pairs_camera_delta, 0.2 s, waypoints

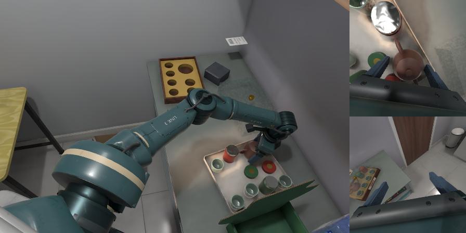R 52 688 98, 72 58 37, -30 75 -59, 110. L 316 133 895, -19 54 82, 41 -71 57, 93. Base. Camera 1479, 2 -61 -79

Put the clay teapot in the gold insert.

R: position x=+0 y=+0 z=+0 | L: position x=+0 y=+0 z=+0 grip=-40 | base forward=+0 left=+0 turn_left=+0.0
